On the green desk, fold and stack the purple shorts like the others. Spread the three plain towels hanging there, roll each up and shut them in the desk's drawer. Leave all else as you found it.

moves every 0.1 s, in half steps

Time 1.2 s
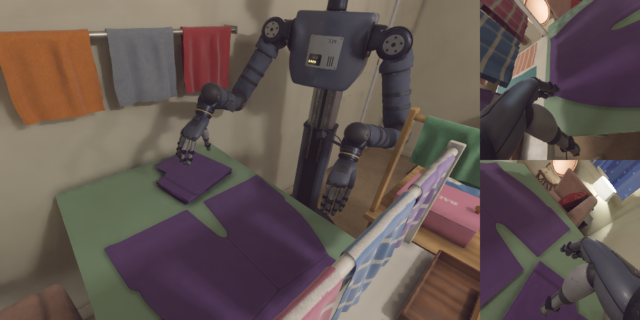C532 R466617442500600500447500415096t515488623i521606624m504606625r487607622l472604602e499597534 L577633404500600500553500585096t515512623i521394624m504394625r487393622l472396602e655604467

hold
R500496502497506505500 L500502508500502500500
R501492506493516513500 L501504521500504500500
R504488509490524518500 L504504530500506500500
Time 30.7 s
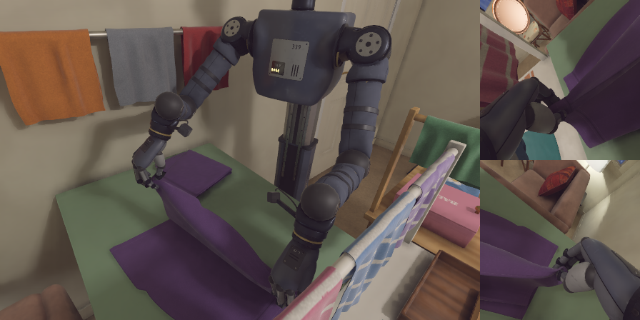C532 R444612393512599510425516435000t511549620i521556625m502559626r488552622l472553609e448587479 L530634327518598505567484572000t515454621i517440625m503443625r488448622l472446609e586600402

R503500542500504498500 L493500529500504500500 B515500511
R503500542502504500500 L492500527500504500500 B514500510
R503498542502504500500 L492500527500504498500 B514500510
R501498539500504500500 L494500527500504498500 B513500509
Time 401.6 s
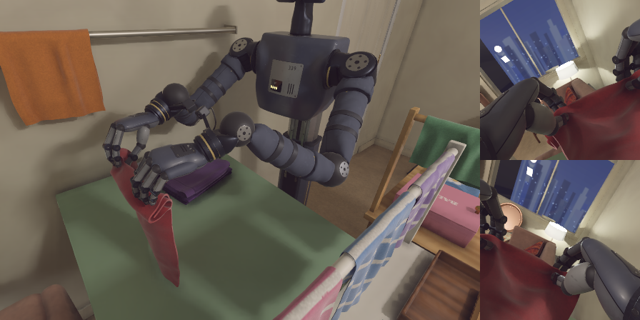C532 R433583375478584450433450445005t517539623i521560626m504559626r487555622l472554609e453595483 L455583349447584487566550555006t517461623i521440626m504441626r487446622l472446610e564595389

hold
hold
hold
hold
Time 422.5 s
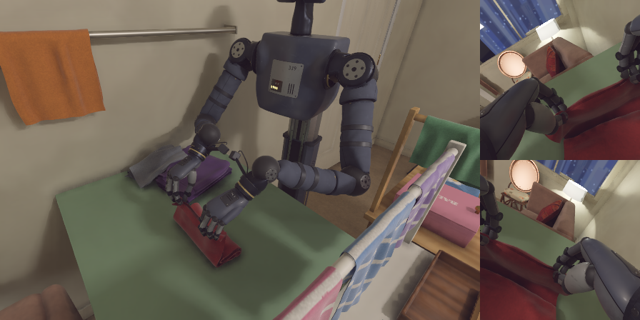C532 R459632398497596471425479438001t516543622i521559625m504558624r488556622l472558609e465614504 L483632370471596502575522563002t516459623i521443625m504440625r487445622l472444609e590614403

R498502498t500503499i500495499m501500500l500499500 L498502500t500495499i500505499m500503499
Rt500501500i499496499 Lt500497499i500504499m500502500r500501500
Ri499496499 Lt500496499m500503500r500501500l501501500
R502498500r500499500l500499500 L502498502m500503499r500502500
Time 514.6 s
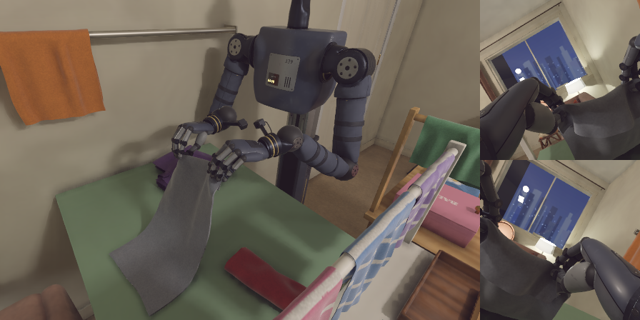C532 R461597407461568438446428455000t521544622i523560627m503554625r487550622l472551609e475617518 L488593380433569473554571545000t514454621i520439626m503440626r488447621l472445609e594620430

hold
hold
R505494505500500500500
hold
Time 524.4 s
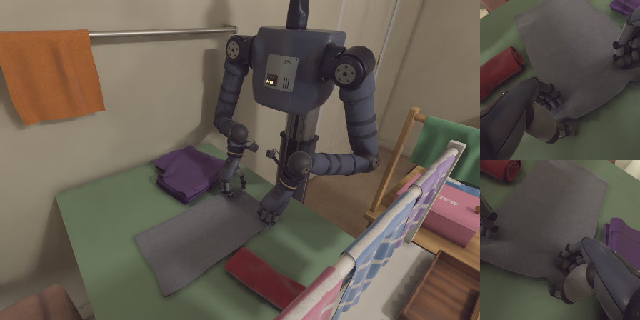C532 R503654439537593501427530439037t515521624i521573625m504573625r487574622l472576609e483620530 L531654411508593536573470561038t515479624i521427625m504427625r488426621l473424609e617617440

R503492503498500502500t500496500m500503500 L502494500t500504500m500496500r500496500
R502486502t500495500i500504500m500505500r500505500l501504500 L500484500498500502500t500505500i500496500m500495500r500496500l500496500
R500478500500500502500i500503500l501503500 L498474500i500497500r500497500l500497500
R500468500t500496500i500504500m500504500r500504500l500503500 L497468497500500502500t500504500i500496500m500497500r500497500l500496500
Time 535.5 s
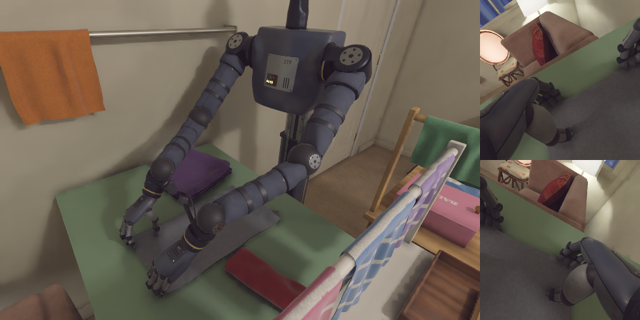C532 R431658382511598482423496436052t514514624i521581625m504581625r487581621l472584609e462600484 L456658351483598514576504564052t515487624i521420626m504420625r487419622l472417609e549595401

R500504500t501508500i500497500m500498500r500494500l500493500 Lt501492499i500504499m501502499r500507500l500507500
Rt501515498i500493499m500496499 L500504500t501485498i500508499m501504499
R497504497t502525495i500487499m500493499 L498504498t502474495i499513498m500507499
R497504495498500502500t503533489i499482497m500489498r500496500l500497500 L497502497498500502500t502468490i499517496m500510498r500503500l500503500
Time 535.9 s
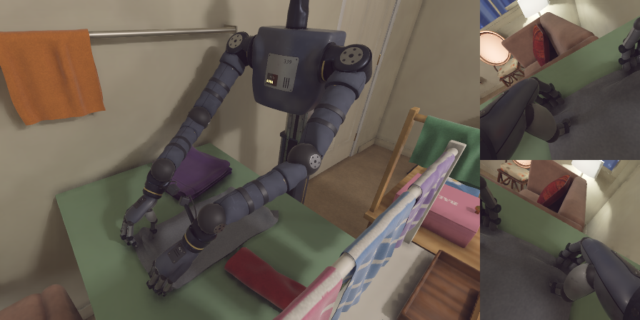C532 R430658381509598481423495436025t516533621i521571624m504576624r488575621l472577609e462600485 L456658351483598513576505564024t516467621i521431624m504425624r487426622l472423609e549595401

R497502497t502526491i499484497m500489498r500495500l500496500 L497502497t502475491i499515496m500510498r500505500l500505500
R497500497t501511497i500491498m500491499r500493500l500493500 L497502497t500491498i500508499m500508499r500507500l500507500
R495500497500500502500t499498503i500497500r500492500l500493500 L495500497500500502500t499504504i500502501m500504501r500507500l500507500
R495502495t499495503i500497500m500498501l500494500 L495502497t499507504i500501501r500506500l500506500
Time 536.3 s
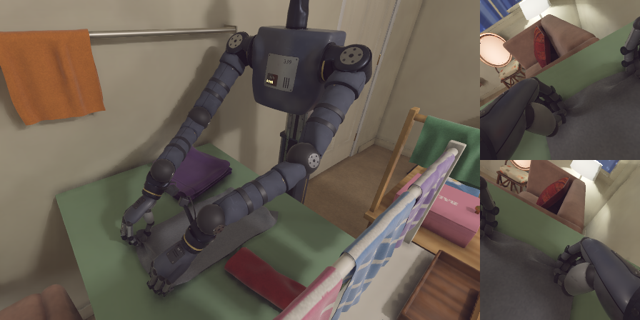C532 R429658381508598480423493436003t517546619i520563623m504565623r488567621l472569609e462600484 L455658350482598512576507564003t517455619i520439623m504434624r487433622l472431609e548595401

R495502495t498492503i500499500m500500501r500497500l500498500 L493502494t499509504i500498501m500500501r500502500l500502500
R495500495t498486504i500504501m500503501r500502500l500501500 L493502494t499514504i501494502m500498501r500499500l500498500
Rt498483505i501507502m500504502r500504500l500504500 Lt499516504i501493502m500496502r500496500l500496500
Rt499485504 Lt499514502r500496500
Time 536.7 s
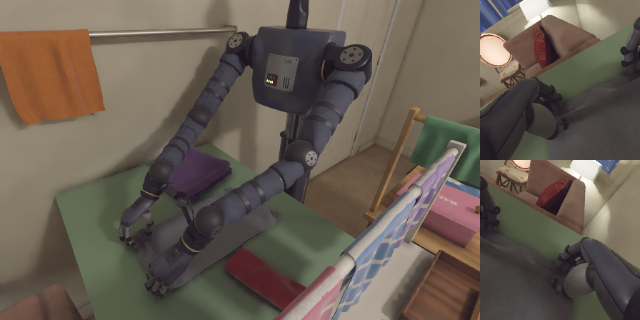C532 R429658380508598480423493436020t515532623i521567625m504567625r488568621l472570610e462599483 L454658350481598512576507564022t516470624i521433625m504433625r488433621l472430609e546593401

R500502500t499488502m500503501r500503501 Lt499511501m500497501r500496500
Rt500490501i500501500 Lt499508501i500499500m500497501
Rt500492500 Lt499506501m500498500r500499500
Rr500499500
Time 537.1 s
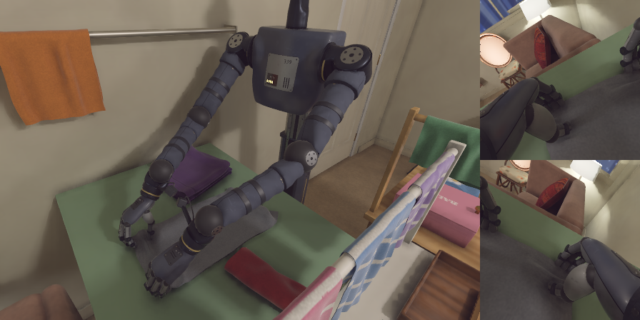C532 R429658380508598480423493436031t516522624i521568625m504569625r488570622l472571610e462599483 L454658350481598512576507564031t515477624i521432626m504431625r488430621l472429609e546593401

Lr500501500
Rt500504500i500499500m500499500r500494500l500495500 Lt500502501
Rt500513498i500495499m500497499
Rt501521495i499491498m500495499 Lt500501500
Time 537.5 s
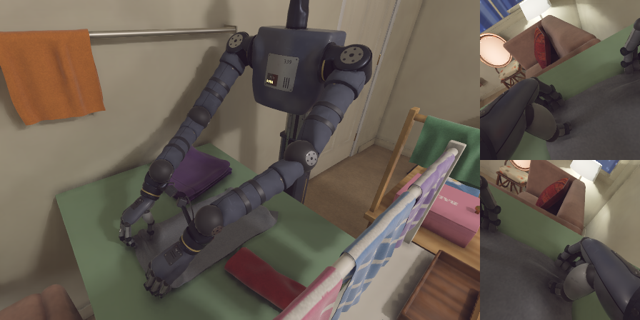C532 R429658380508598480423493436022t516529623i521565625m504567625r488565622l472567610e462599483 L454658350481598512576507564031t515477625i521431626m504430625r488431621l472429609e546593401

Rt501521494i499490497m500495498l500498500 Lt500501500m500501500
Rt501511497i500494499m500496499r500498500l500497500 Lt500498500i500502500m500503500r500502500l500502500
R498502498498500502500t500502500m500497500r500497500l500496500 L500504500498500502500t501489498i500505499m500502499r500506500l500505500
R497502497497500503500r500496500 L498502498497500503500t502477493i499511497m500505498
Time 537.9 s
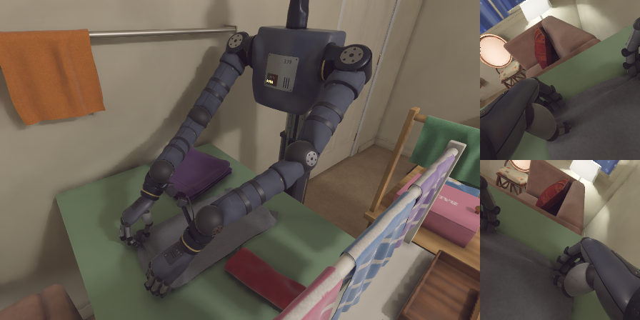C532 R428658380507597479423492436004t517542620i521559623m504563624r488562622l472563610e462599483 L454658350481598511576508564022t516471624i521435625m504433625r488434621l472433609e546593401

R497502497497500503500t500504499i500496499m500497500r500496500l500497500 L497502497497500503500t503467487i499517494m500508497r500505500l501504500
R497500497497500503500t500505499i500496499m500497500 L495502497497500503500t503473488i499515495m500508498l501503500
R497500497497500503500t501514494i499491497m500495498r500498500l500498500 L497500497497500503500t502483492r500502500l500503500
R497500497497500503500t502516493i499490497m500494498r500498500l501498500 L497498497497500505500t502484493i500513496m500505499r500502500l500503500
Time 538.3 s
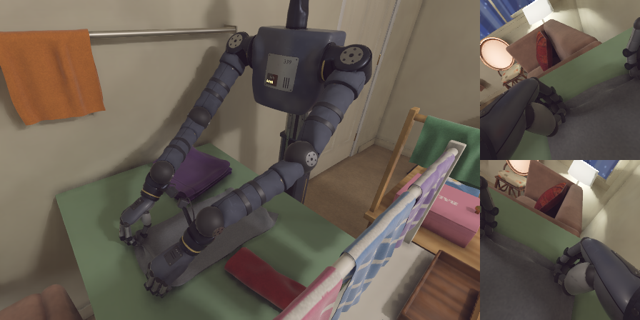C532 R427658379504597477424488436000t516547619i520555623m504558623r488558622l472561610e462599483 L453658349478597509576511564000t516453618i520440624m504438623r488438621l472437609e546593401

R498500498497500503500t502516492i499490496m500494498r500498500l501497500 L498500498497500503500t502485493i500515495m500506499r500503500l500503500
Rt503514493i500488495m500495499r500498500 L498500500497500503500t502484492i500516494m500507498r500504500l500503500
R498500498t503515492i500486494m500496499r500498500l500497500 L498500500498500502500t502484492i499517494m500508498r500504500l500503500
R497500497501500496500i500485494m501496499r500497500 L498500498503500497500r500503500l500503500
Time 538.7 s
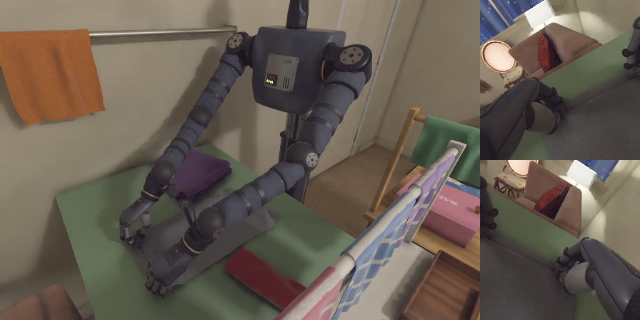C532 R427658379503597476424487436000t515551618i521556624m504554622r488556622l473557610e463600483 L452658348477597507576513564000t516448617i522444624m504445622r488443621l472441609e547594402

R498500498503500495500t503515492m501496499l500498500 L497500497505500495500t503488494i498514494m500503499r500503500l500503500
R498500498503500495500i498485494r500498500 L496500499503500495500t499515508i499498502m500497503
R498500500503500495500t503515492i498485494m500496499r500498500l500498500 L498500500503500495500t500512508i500501502m500500503r500504500l500505500
R498500500503500495500t503516492i498484494 L500500498503500495500t500509506i500503501m500501502r500504500
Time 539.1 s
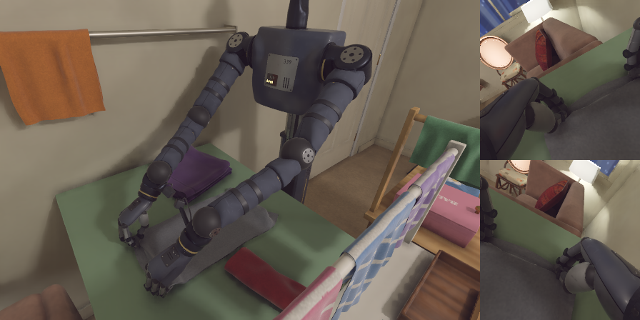C532 R427658378507597479423492436000t515551618i522556624m504553623r488553622l473555610e462598481 L452658348481598511576508564000t515457623i521443626m504444625r488447621l472445609e543590401

Rm500495498 Lt500501502i500506499m500504500r500504500l500505500
Rt503517491i498483493r500498500l500498500 Lt500497501i500507499m500505500r500505500l500505500
Rm500494498 L500502502
Lt500496500i500506499m500505500r500503500
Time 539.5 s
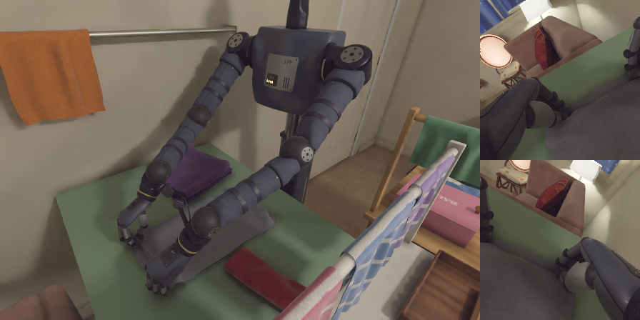C532 R427658378508597479423493436000t515551619i522555625m504552623r488551622l472553610e462597481 L452658348481598511576507564000t515457625i522447626m504449625r488452621l472450609e543589401

Ri498483493r500499500 Lm500503500
Rt504518490i498482492r500499500l500499500 Lt502483494i499512496m501505498
L500504500502500500500t504470486i497518492m501509495
R500502500m501494497r500499500 Lt505461480i497523489m501511494
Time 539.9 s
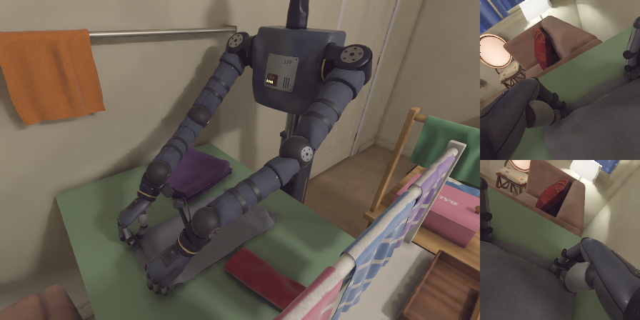C532 R427658378508597479423493436000t515552618i524552624m504552623r488551622l472552610e462597481 L452658348481598511576507564000t514450623i524451625m504452625r488453621l472451609e542589401

Rt504518490i496484493r500499500
Rl500499500 Lt505469483i495519490
Rt499490507i496500502m500499502r500497500l500497500 Li497521490
Ri496504504m500500503 Lm503509496
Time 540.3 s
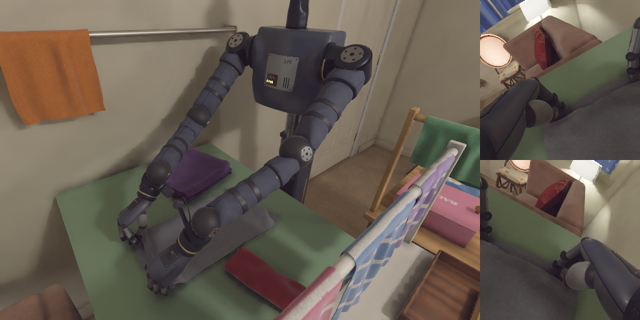C532 R427658378508597479423493436000t515556619i524550625m504550624r488549622l472550610e462597481 L452658348481598511576507564000t513447622i521450625m502452624r488453621l472451609e542589401

Rt499488507i496500501m500499502
Rt500493504m500500501 Lm502510495
Rt502504498i497487495m500497498 Lt505470483
Rt504515491i496481492m501493496
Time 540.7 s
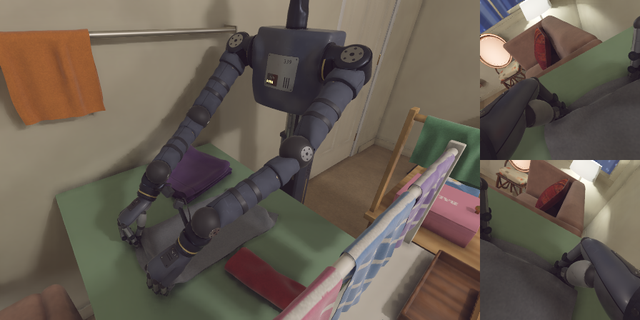C532 R427658378508597479423493436000t514556620i522552626m503549625r488548622l472549610e462597481 L452658348481598511576507564000t515448623i522450626m506452625r488453621l472451609e542589401

Rt505521486i496477489m501491495
hold
Rt505520488
R500500500t505517490i497483492m502493496 L502498500t504472484i497519490m499509495
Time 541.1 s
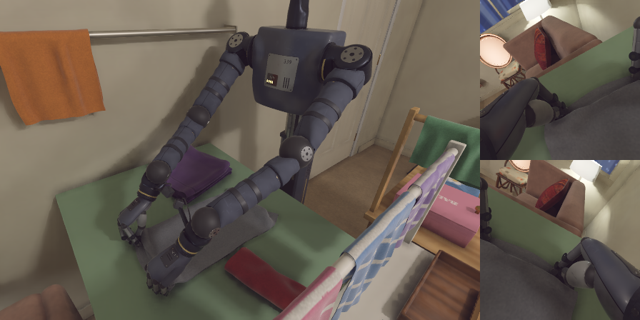C532 R427658378508597479423493436000t513557619i522548625m502548624r488547622l472549610e462597481 L452658348481598512576507564000t515448623i522450625m505452625r488453621l472451609e542589401

R502492502t504504497i498492496m502498498r500504500l500504500 L502490502t503487493i498508497m499503498r500496501l500496500
R503486505t502487504i500504500m501504500r500508500l500507500 L503484503t501505500i499500499m500496500r500493500l500495500
R503482503t502478505i500509501m500508501l500509500 L503482503t503514502i500494500m501491501r500492500l500489501
R504484501t501479506i500509501m500508501r500508500l500505499 L503484503t501514503i500494501m500494501l500495500
